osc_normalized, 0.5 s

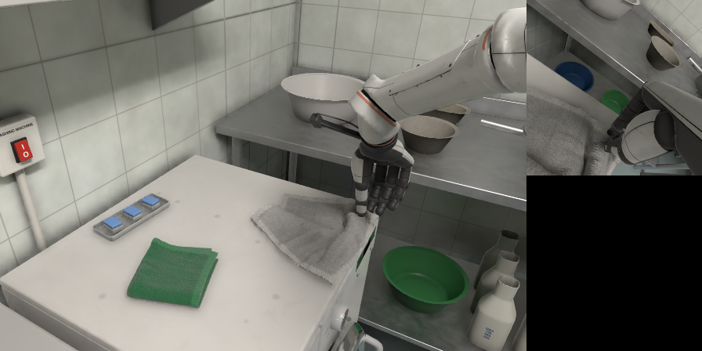R 682 -14 46, -7 7 -100, 76 -65 -10, 0, tips 18 55 177, 24 76 179, 5 73 178, -17 70 173, -39 73 155. Camera -22 363 546, 85 -18 -49, -19 -98 2

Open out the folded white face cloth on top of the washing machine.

[-0.001, -0.002, -0.015, 0.001, 0.006, -0.010, 1.00, -0.017, -0.160, 0.066, 0.003, 0.120, 0.041, -0.007, 0.100, 0.020, -0.006, 0.094, 0.006, -0.028, 0.084, 0.013]
